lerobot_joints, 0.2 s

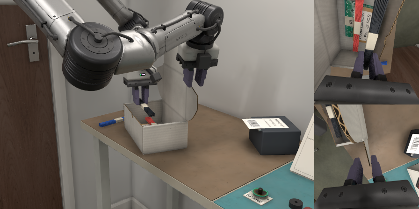R joints 45 26 -55 97 64 -95 -59, 490 -90 221, -11 24 -97, 91 41 0, 22. L joints 37 24 -80 112 40 -94 16, 325 43 117, 0 0 -100, -91 -42 0, 16. Torso joints 492. Base. Camera 497 -1054 480, -10 94 -32, 99 11 0
{"right_j1.pos": 44.9, "right_j2.pos": 26.0, "right_j3.pos": -55.3, "right_j4.pos": 96.6, "right_j5.pos": 64.2, "right_j6.pos": -95.2, "right_j7.pos": -58.6, "right_grip.pos": 24, "left_j1.pos": 36.9, "left_j2.pos": 24.5, "left_j3.pos": -80.0, "left_j4.pos": 112.4, "left_j5.pos": 40.4, "left_j6.pos": -94.3, "left_j7.pos": 16.4, "left_grip.pos": 17, "t1.pos": 492.0, "forward.pos": 0.0, "left.pos": 0.0, "turn_left.pos": 0.0}

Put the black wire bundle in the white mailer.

{"right_j1.pos": 45.2, "right_j2.pos": 25.5, "right_j3.pos": -55.6, "right_j4.pos": 96.0, "right_j5.pos": 64.2, "right_j6.pos": -95.1, "right_j7.pos": -59.4, "right_grip.pos": 24, "left_j1.pos": 36.9, "left_j2.pos": 24.5, "left_j3.pos": -80.0, "left_j4.pos": 112.4, "left_j5.pos": 40.4, "left_j6.pos": -94.3, "left_j7.pos": 16.3, "left_grip.pos": 13, "t1.pos": 492.0, "forward.pos": 0.0, "left.pos": 0.1, "turn_left.pos": 0.0}
